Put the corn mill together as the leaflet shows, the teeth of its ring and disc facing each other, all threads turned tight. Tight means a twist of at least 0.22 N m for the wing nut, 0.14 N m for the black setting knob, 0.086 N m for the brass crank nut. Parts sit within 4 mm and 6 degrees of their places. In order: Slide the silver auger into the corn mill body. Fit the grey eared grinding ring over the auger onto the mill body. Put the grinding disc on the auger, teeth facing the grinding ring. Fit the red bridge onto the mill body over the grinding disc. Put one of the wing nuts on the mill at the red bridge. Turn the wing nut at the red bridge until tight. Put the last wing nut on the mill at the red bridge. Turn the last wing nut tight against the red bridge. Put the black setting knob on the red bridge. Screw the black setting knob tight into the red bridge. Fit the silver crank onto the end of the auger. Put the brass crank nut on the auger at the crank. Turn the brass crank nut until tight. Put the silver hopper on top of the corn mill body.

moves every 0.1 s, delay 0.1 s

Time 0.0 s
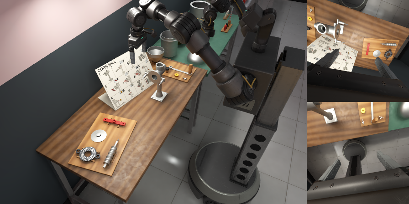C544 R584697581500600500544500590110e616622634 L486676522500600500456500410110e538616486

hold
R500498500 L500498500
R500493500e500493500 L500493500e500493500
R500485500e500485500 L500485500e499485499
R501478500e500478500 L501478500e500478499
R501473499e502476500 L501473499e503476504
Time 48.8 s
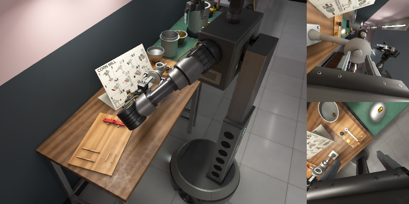C544 R572679633500600500588500548110e628595656 L500732539548503588501400503046e482686426

L473516479485499506500
L475518485482498507500
L476518488482498508500
L477518487481498508500
L476519486481498508500
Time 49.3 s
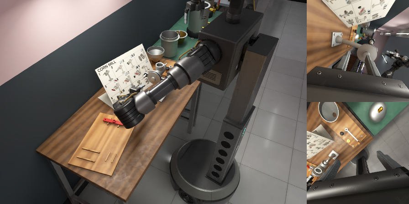C544 R572679633500600500588500548110e628595656 L488740530543531585512405529046e479676423

L476518486481498508500
L475518486481498508500
L476518486481498508500
L476518486481499508500
L476517486481499508500
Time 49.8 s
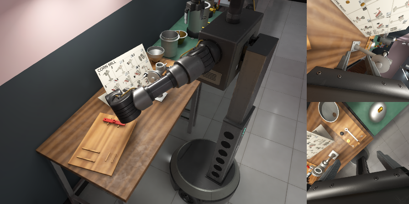C544 R572679633500600500588500548110e628595656 L476749523534562571522421558046e476671426

L475517486482498508500
L475517485482498508500e489493517
L475517484481498508500e489491518
L475516485481498508500
L475516484481498508500
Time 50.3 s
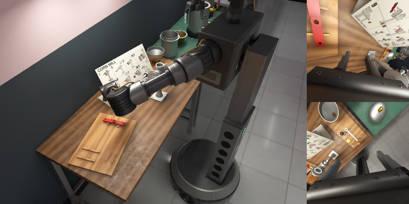C544 R572679633500600500588500548110e628595656 L465757516524582551528444578046e472668432

L475516484481498508500
L476515484481498508500
L476515484481498508500
L476514484482498508500
L478512486484499507500
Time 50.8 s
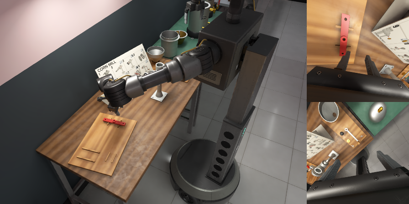C544 R572679633500600500588500548110e628595656 L451765507509598520531478593046e466667446

L481510488486499506500
L486508491489499505500
L491506493492499504500
L495503496
hold
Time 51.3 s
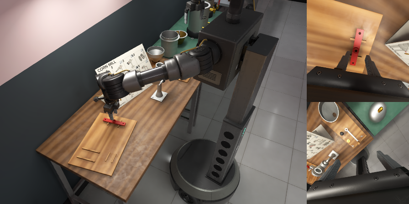C544 R572679633500600500588500548110e628595656 L444769503501600502530498595046e465668454

hold
hold
L501508500499500500500
L502516499
L503524499
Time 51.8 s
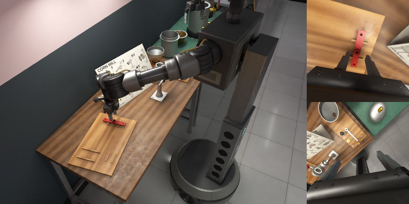C544 R572679633500600500588500548110e628595656 L444773502500600500530500595046e465670456

L502525499
L501522499
L500516500
L500508500
hold
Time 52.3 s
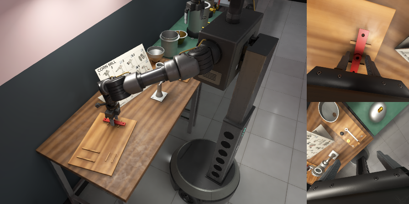C544 R572679633500600500588500548110e628595656 L444782502500600500530500595046e466675459

hold
hold
L500500500500500500467
hold
hold
hold
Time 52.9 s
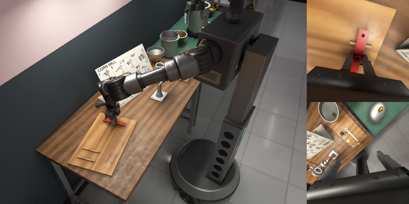C544 R572679633500600500588500548110e628595656 L444782502500600500530500595024e466675459

hold
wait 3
L501490500
L501479501501500500500
L505467504505500498500
L511463507510501496500
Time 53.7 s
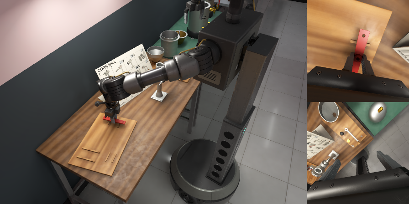C544 R572679633500600500588500548110e628595656 L444777502500600501530499595023e466673457

L515467509514501494500
L518474511516502493500
L519480512518502492500
L519483513519502492500e508496472
L519484513519502492500e508497475
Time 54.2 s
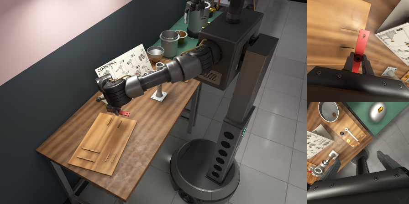C544 R572679633500600500588500548110e628595656 L453763508512595528531469590023e468667440

L520484513519502492500
L520484512519502492500
L520484512519502492500
L519483512518501492500
L519483511518501493500
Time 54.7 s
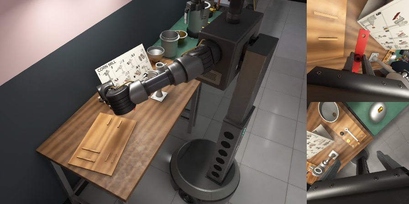C544 R572679633500600500588500548110e628595656 L463755514526579555527439575023e473667429

L519482511519502493500
L519482511519502492500
L519482511519502492500
L519483510518502492500
L519482511519502492500
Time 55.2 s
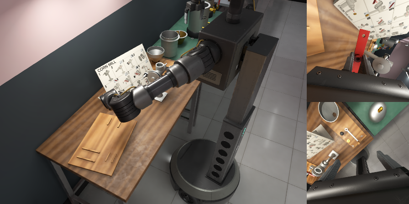C544 R572679633500600500588500548110e628595656 L471747519535557574521418554023e477669424

L519481511518502492500
L519482510518502493500
L520482510518502493500
L522483512517501493500
L523483513517501493500
